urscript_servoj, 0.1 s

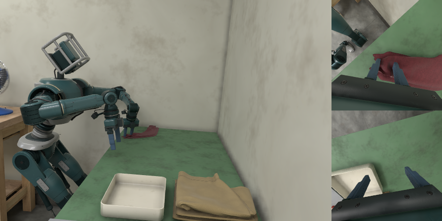R joints 96 76 -84 106 -90 92 -149, 444 -388 158, 18 1 -98, 1 100 1, 97. L joints 86 43 -98 107 86 -96 9, 402 211 18, -15 22 -96, 82 57 0, 35. Torso joints 296. Base. Camera 676 -1520 551, -2 98 -20, 100 3 7
servoj([1.6828, 1.3188, -1.4697, 1.8520, -1.5702, 1.6100, -2.5988]) # right
rq_move(30) # right
servoj([1.4983, 0.7426, -1.7159, 1.8610, 1.5094, -1.6704, 0.1593]) # left
rq_move(173) # left
set_torso([0.296])
set_base([0.000, 0.000, 0.0000])

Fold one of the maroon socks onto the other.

servoj([1.6834, 1.3172, -1.4694, 1.8507, -1.5699, 1.6112, -2.5985]) # right
servoj([1.4926, 0.7448, -1.7175, 1.8591, 1.5114, -1.6648, 0.1542]) # left
rq_move(178) # left
